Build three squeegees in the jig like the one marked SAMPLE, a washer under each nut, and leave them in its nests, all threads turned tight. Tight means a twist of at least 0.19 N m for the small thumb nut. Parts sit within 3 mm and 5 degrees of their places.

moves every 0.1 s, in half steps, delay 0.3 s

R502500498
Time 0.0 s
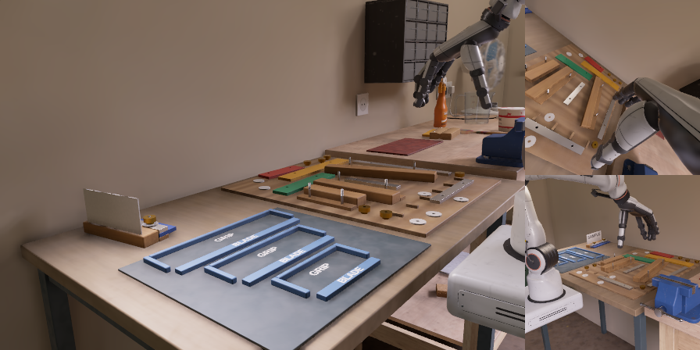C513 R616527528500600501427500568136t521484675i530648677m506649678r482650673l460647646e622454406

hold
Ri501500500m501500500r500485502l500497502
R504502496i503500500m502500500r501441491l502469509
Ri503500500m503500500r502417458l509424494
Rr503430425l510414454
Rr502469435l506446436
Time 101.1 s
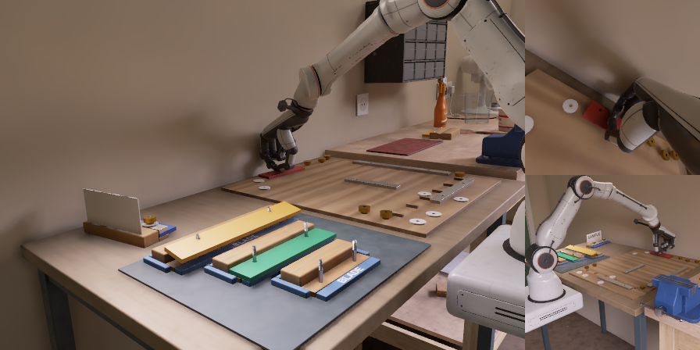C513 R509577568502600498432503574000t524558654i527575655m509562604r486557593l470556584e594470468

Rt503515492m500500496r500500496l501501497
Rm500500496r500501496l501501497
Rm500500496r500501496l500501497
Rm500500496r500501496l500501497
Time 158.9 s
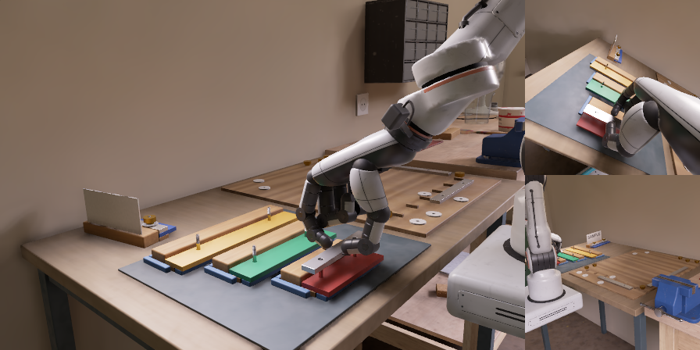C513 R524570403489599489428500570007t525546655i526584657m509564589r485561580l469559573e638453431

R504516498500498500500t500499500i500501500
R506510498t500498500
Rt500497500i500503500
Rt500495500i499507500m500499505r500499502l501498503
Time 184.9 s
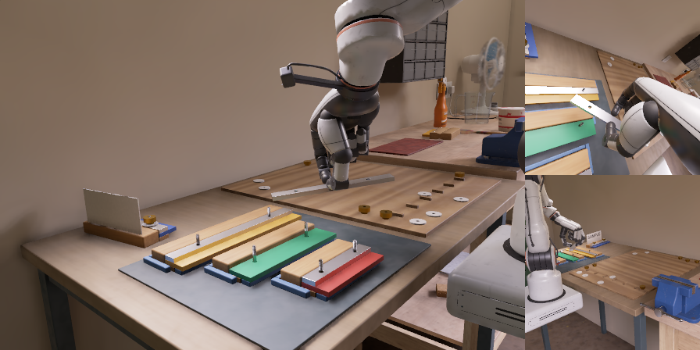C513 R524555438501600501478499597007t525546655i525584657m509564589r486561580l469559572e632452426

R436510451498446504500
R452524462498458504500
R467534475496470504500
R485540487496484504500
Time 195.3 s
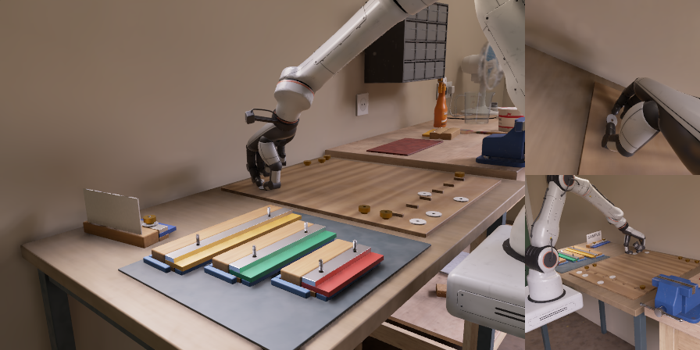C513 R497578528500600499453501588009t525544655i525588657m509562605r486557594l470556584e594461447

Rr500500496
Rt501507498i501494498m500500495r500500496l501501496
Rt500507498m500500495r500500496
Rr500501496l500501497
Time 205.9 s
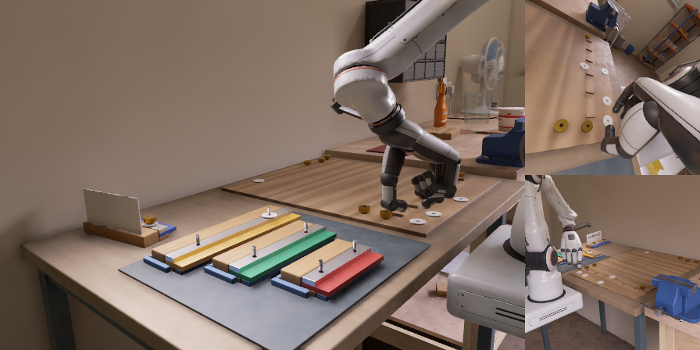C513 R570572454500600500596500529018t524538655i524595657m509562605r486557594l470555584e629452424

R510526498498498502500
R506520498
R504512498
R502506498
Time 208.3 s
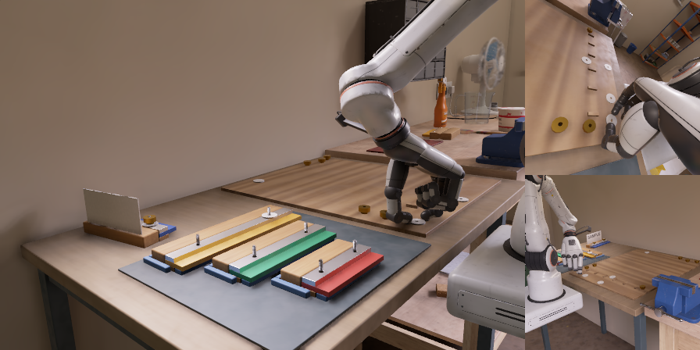C513 R572579454499600499595501530010t525543654i525587656m509562597r486557588l470557578e627452424

Rm500500496r499501496l500501497
hold
Rm500501497r499501497l500501498
hold
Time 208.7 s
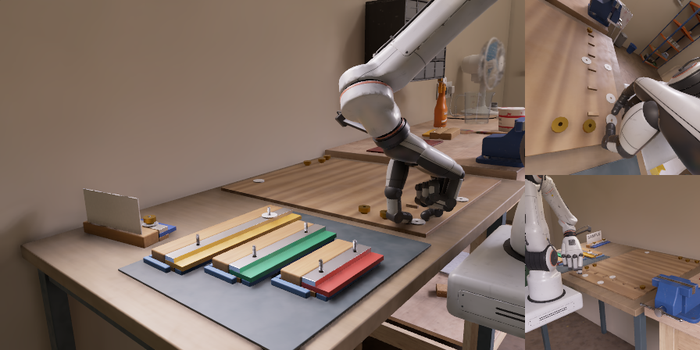C513 R572579454499600500595501530010t525543655i525587657m509562593r486558583l470558575e627452424

Rm500502499r500502499
hold
R502498498
R502488498
R502474498
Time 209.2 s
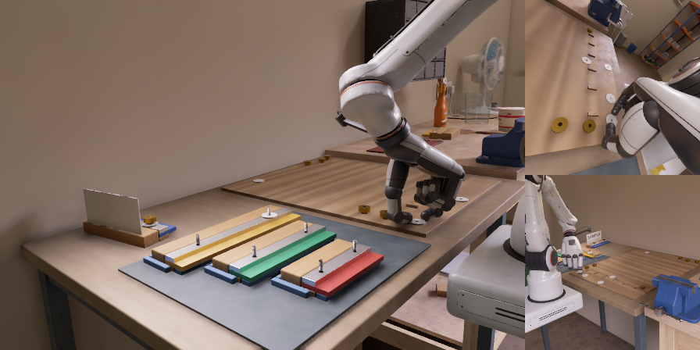C513 R572579454499600499595501530011t525543655i525587657m509564589r486560580l469559573e627452424

R502458498
R502442498
R498432494
R491430488502498498500
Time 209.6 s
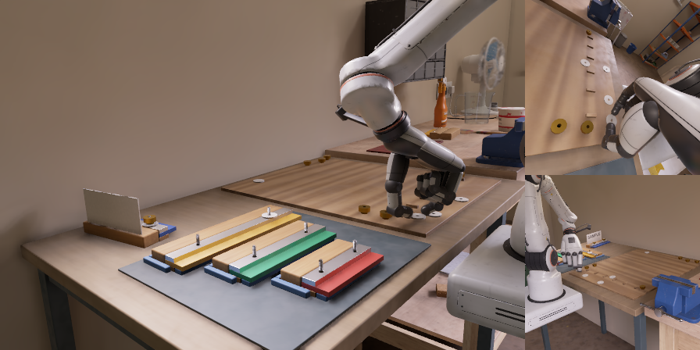C513 R572573454499600499595501530011t524543655i525587657m509564589r486560580l469559573e632452424

R475440471502494496500
R458458450500490496500
R439478429500484498500
R424492415500480500500
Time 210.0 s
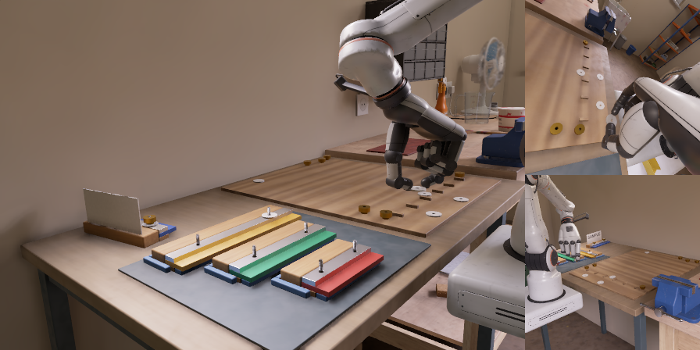C513 R569559451499600500595501532011t524543655i525587657m509564589r486560580l469559573e638453423

R414502404500478500500
R412504402498478502500
R416506404498478502500
R422510411496480502500
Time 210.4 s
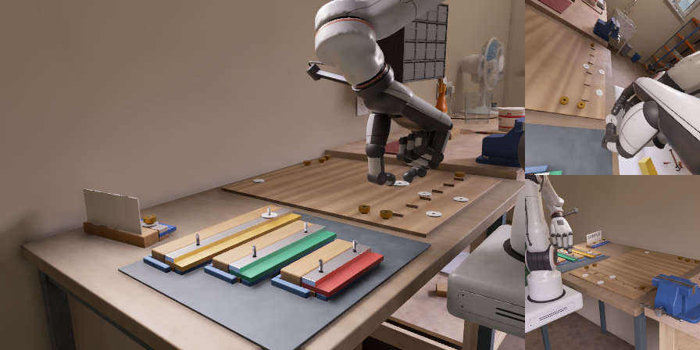C513 R553555435501600501590499545011t524543655i525587657m509564589r486560580l469559573e624452424

R435522423496484502500
R454536446496488504500
R471546467496492504500
R489546483
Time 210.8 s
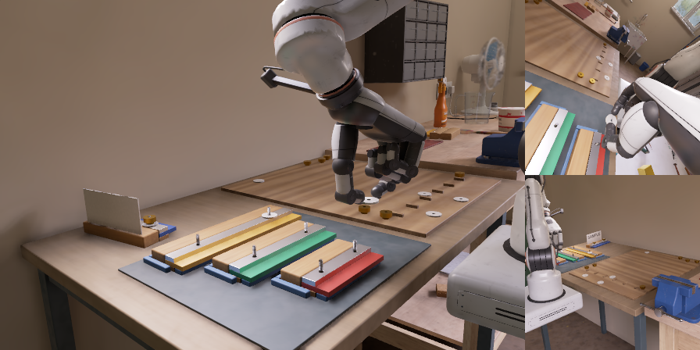C513 R536557416502600501582498557011t524543655i525587657m509564589r486560580l469559573e606455418

R498538494498498504500
R504526498
R504514500
hold
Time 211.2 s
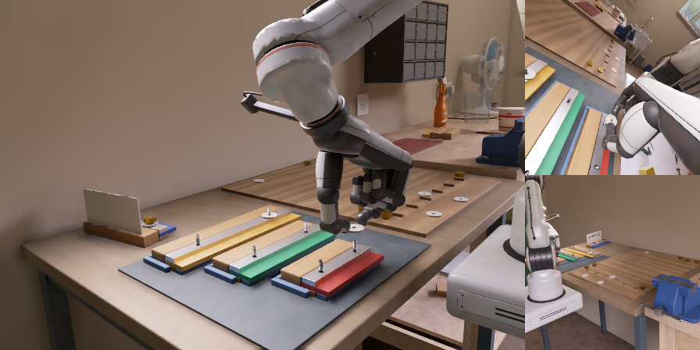C513 R532566411501600501580499560011t524543655i525587657m509564589r486560580l469559573e599457415

hold
hold
hold
hold
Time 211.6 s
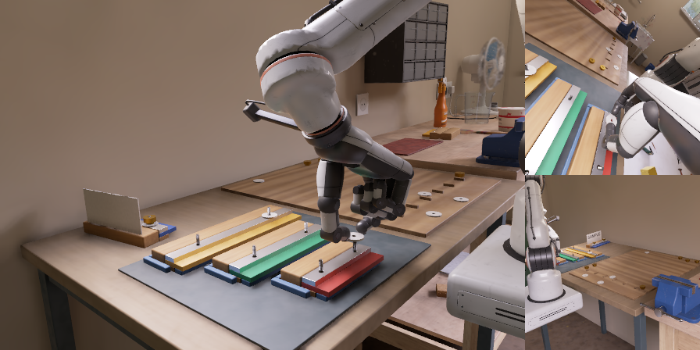C513 R532568411500600500580500560011t524543655i525587657m509564589r486560580l469559573e599457415

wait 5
R506502500
R506504500
R504506498
R504508498
R504510500
R504512500
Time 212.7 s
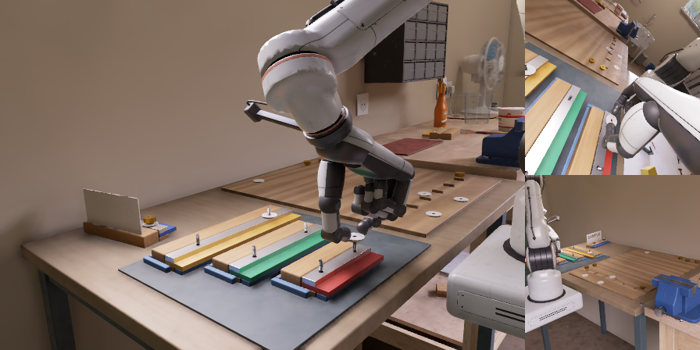C513 R532568411500600500580500560011t524543655i525587657m509564589r486560580l469559573e599457415

R504512500
R502512498
R502512498
R504510498
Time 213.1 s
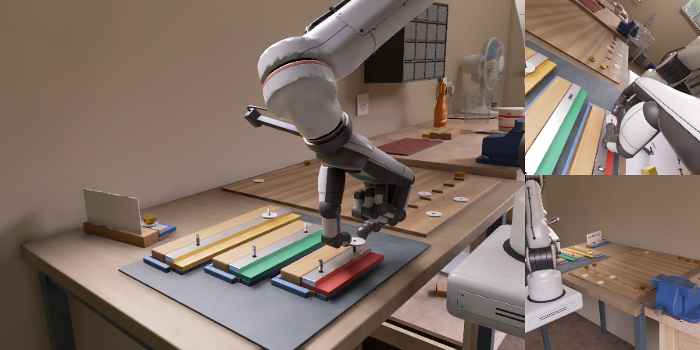C513 R533570412500600500580500560011t524543655i525587657m509564589r486560580l469559573e599457414

R504510500
R502510500
R502508498
R504504498
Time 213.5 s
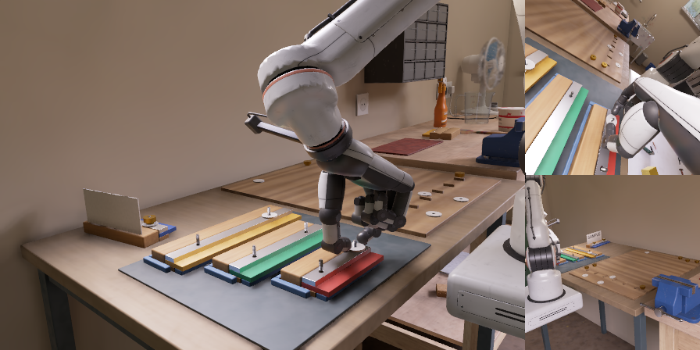C513 R533573411500600500580500560011t524543655i525587657m509564589r486560580l469559573e598457414

hold
hold
hold
hold
hold
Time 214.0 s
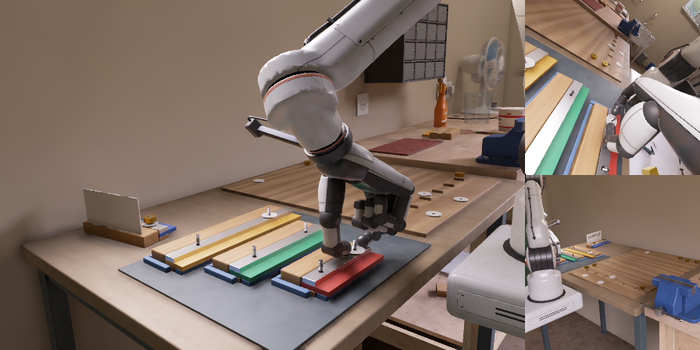C513 R533574411500600500580500560011t524543655i525587657m509564589r486560580l469559573e597458414

R504502500
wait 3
R504504500t500503499i500496498
Rt500501500i500499500
Rt500499500i500501500
R502504498t500498500i500502501
Rt500497500i500503501
Rt500497500i500504501
Rt500497500i499506501
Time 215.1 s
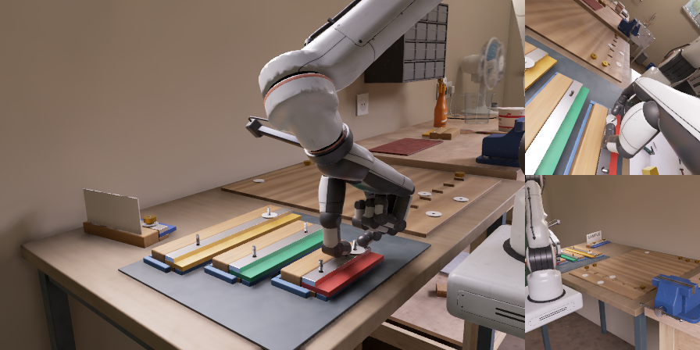C513 R533574412500600500580500560012t524542655i525587656m509564589r486560580l469559573e597458414

R504502500t500499500i499507501
R504494500i499507501
R504482500
R502462498m500499504r500499502l500499502
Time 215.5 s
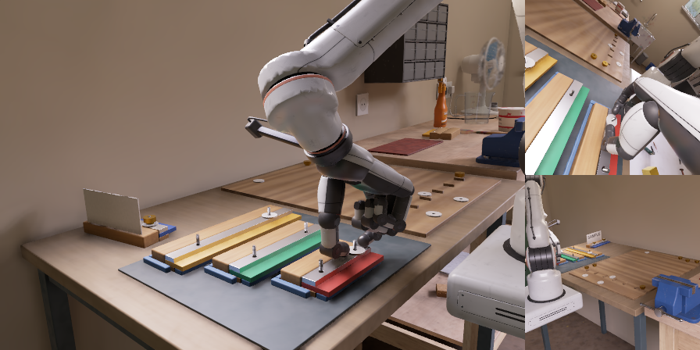C513 R533574411500600500580500560017t524539655i525591656m509564589r486560580l469559573e597458414

R504448500i500499500m500498509r500498506l500499504
R512442509500502500500i500498500m500497511r500499505l500497507
R521444519500508498500i500499499m499499510r500498509l500499504
R538456538500516498500m499500507l501497505
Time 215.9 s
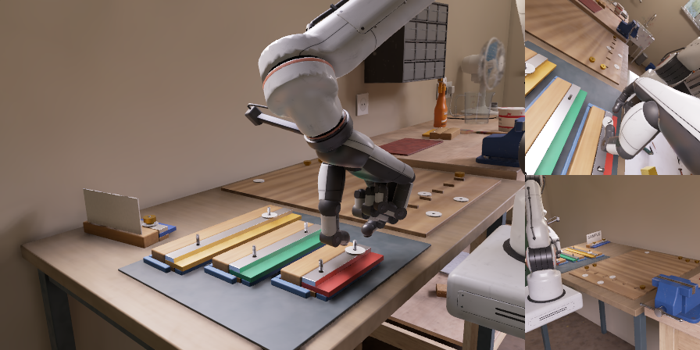C513 R533566412500600500580500560019t524539655i524596657m509563594r486559583l469559575e601456415

R556472556500522500500r500499507l502498504
R571486573502528500500r500500503l501498504
R580496584502532498500r500500502l501500502
R586502590502534498500m500500501l500501502
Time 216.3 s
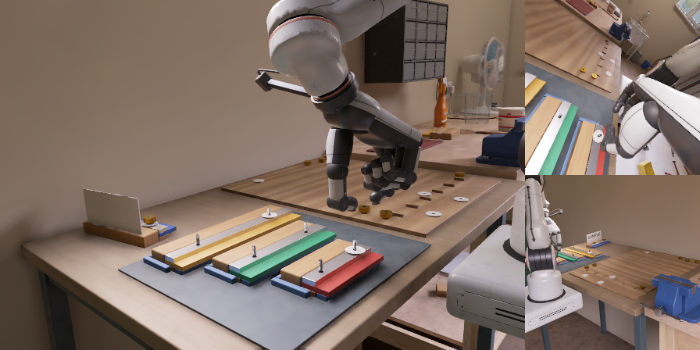C513 R540556420499600499586501551018t524539655i524595656m508561604r486557592l470555582e611453420

R588502590502534498500
R588500590502534496500
R586502590502534496500
R584504588504532496500
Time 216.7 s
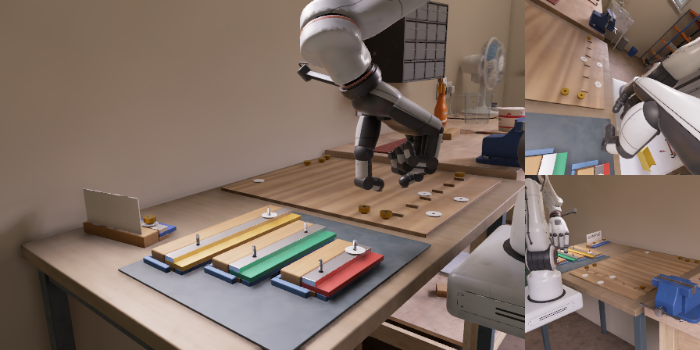C513 R557556439499600498596502529018t524539655i524595656m508561605r486557594l470555584e627452425

R581508582504530496500
R567520567504526496500
R550534550504520496500
R531548529504512496500
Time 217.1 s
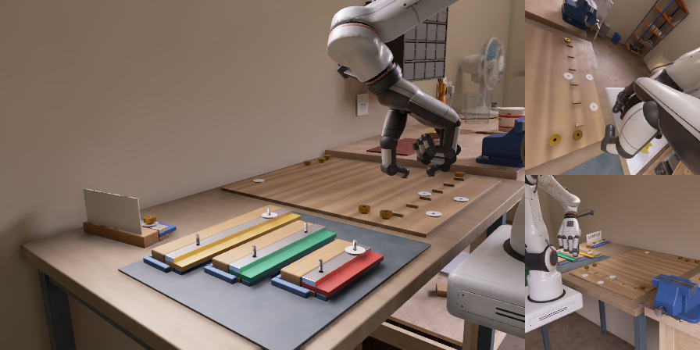C513 R575556457499600498600501506018t524539655i524595656m508561605r486557594l470556585e638453421

R517558515
R510554504
R506544498502500500500
R504528498
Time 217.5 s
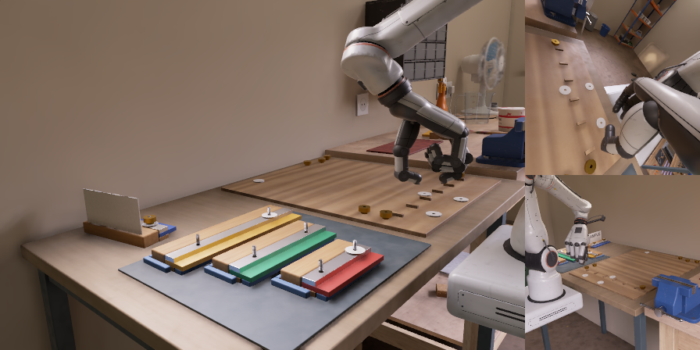C513 R581566465500600499600500496018t524539655i524595656m508561605r486557594l470556585e634452421

R504514498
hold
R502502498
hold
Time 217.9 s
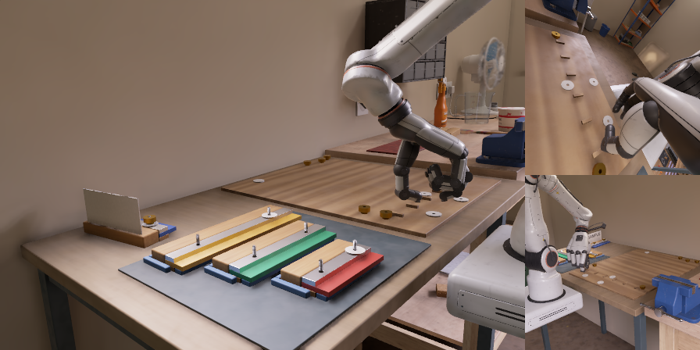C513 R582573465500600500600500495018t524539655i524595656m508561605r486557594l470556585e631452423

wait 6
R506508496
R510516494500502502500
R510522494
R510524494
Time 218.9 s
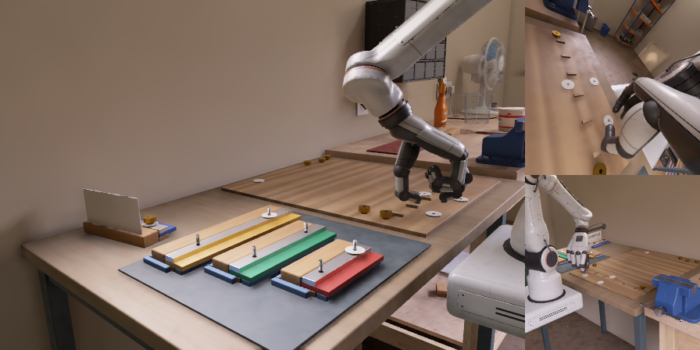C513 R582573465500600500600500495018t524539655i524595656m508561605r486557594l470556585e630452423

R506520496
R504512498
R502506498
hold
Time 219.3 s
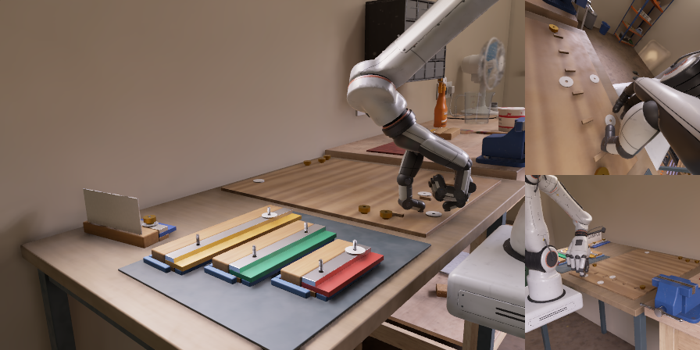C513 R584578464500600500600500495018t524539655i524595656m508561605r486557594l470556585e629452423

hold
hold
hold
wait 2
R502502498t500502500i500497500
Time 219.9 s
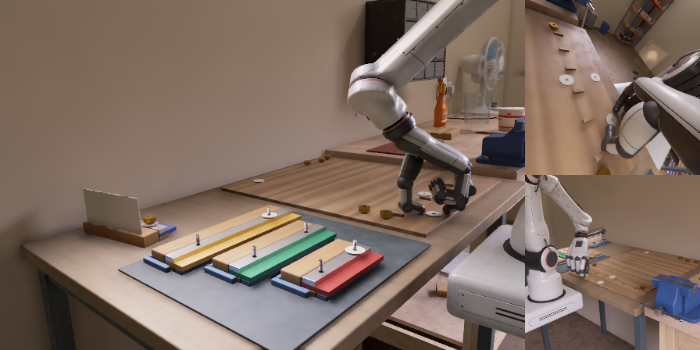C513 R583579464499600499600501495018t524539655i524595656m508561605r486557594l470556585e629452423

Rt500505500i500495500
hold
Ri500495500
Ri500495500
Rt500501500i501495500
Rt500502500i501495500
Rt500500499i500498499m500501500
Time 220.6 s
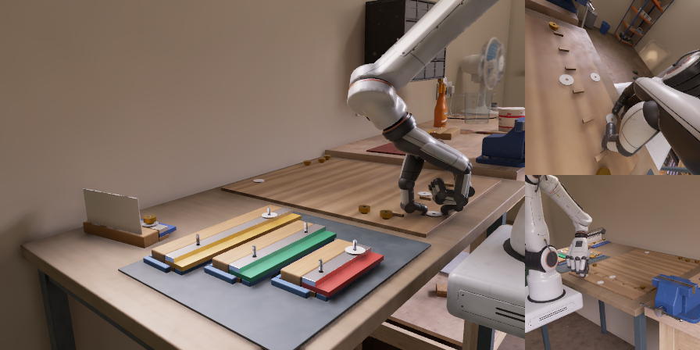C513 R583579464499600499600500495010t524544655i525590657m509561605r486557594l470556585e629452424

R502502500t500502498i500496498m500501497r500501497l500500497
Rt501505497i501494497m500500495r500500496l501500496
Ri501495498r500500496l501501496
Rt501507498i501494498m500500495r500500496l501501496
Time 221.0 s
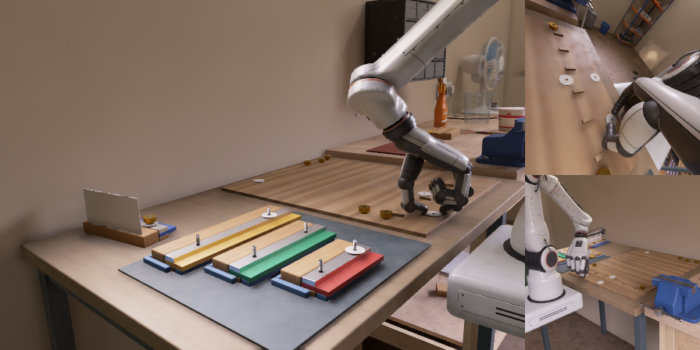C513 R583579465499600500600501495010t524543655i525588657m509562604r486557593l470556584e628452424

R502502498t501505498i501496498m500500496r500500496l501501496
Rt500503499i500497499m500500496r500500496l500501497
Rm500500496r499501496l500501497
Rt500504499i500496499m500501497
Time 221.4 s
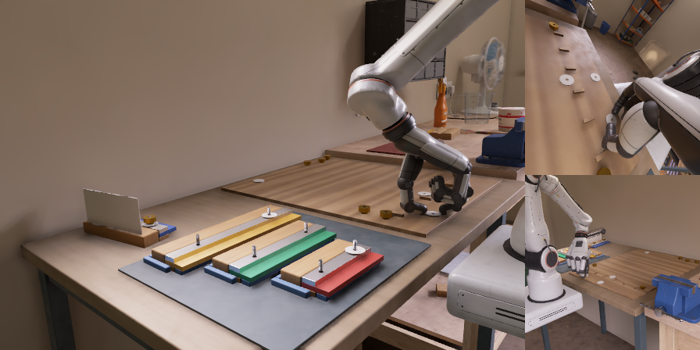C513 R583579465499600499600501495010t524543655i525588657m509562598r486557587l470557578e628452424

Rt501505498m500501497r499501497l500501498
Ri501495498m500501497r500501497l500501498
Rt501506498i501494498m500501497l500501498
Rm500501497r500502498l500501498
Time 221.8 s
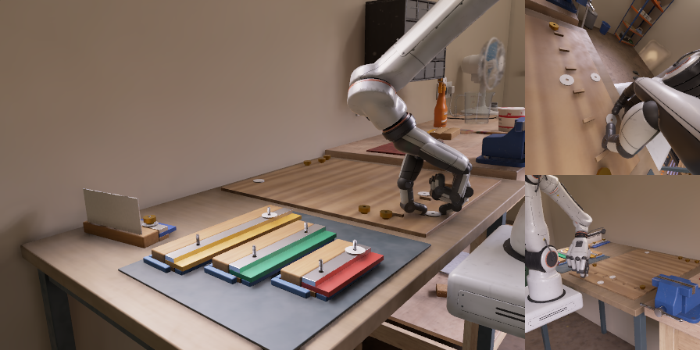C513 R583579465499600500600500495011t524543655i525588657m509562593r486558583l469558575e628452424

Rr500502498
hold
R504500498r499501499
R504494498
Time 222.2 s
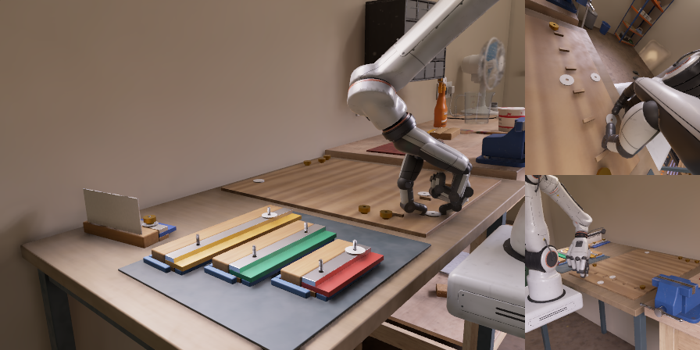C513 R583579465499600500600500495011t524543655i525588657m509564590r486560580l469560573e628452424

R502482498i501495498
R502470498t501504498i501497498
R502452498m500500502r500500501l501499501
R502438498502500500500i500496498r500500502l501499502
R496432492502498500500t500505498r500500501l501499501
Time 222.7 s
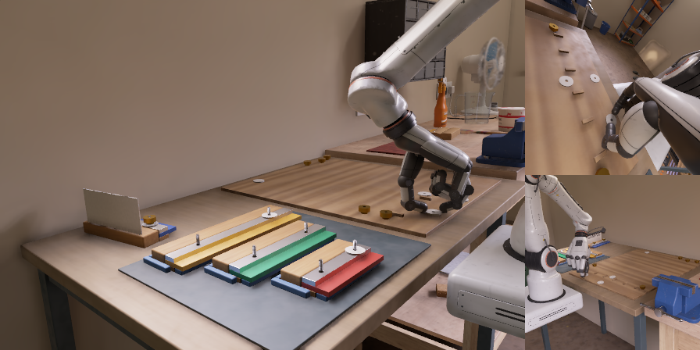C513 R584576464499600499600501495011t524543655i525588657m509564589r485560580l469560573e631452422

R487432483500496498500i501495498m500500499r500501499
R472446465500490498500t500506498i501494498l500501499
R452464446500484498500
R435482427500480498500m500500499
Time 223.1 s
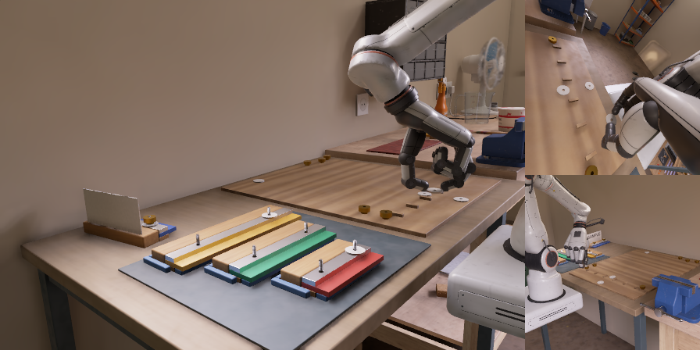C513 R583563464498600500600502496011t525543655i525588657m509564591r485560581l469559574e640453419

R422496415500476500500r500500499l501500499
R416502408500474500500
R414502404498474502500
R412502402496474502500
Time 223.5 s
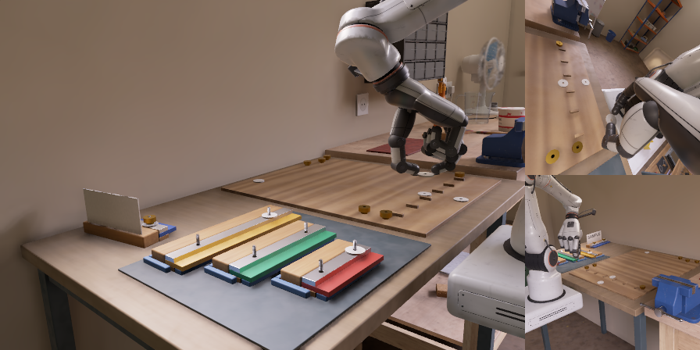C513 R571555451500600501600500508011t524544655i525588657m509564590r486561580l468560573e635452423

R414502404496472502500
R414504406496472502500
R414504406496474504500
R414504406496474504500
